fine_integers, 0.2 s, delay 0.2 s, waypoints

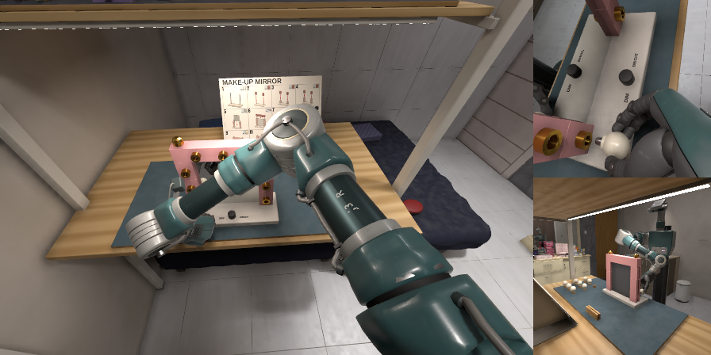R 541 64 67, 76 21 -62, -17 -85 -50, 26, tips 15 25 124, 24 66 125, 6 66 125, -10 43 56, -22 42 51. Base. Head -17 45. Camera 132 -25 594, 68 -21 -71, -29 -96 0
54111,6357,6739,-24579,5145,-10904,2636,1506,2460,12436,2370,6568,12527,588,6625,12523,-1011,4329,5578,-2212,4203,5059,0,0,0,-2993,7805

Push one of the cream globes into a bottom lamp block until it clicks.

54867,6381,6752,-24393,5483,-11609,1251,1544,3770,12132,2267,5872,12354,584,6004,12324,-1023,4352,5568,-2175,4205,5050,14,35,1,-2990,7806
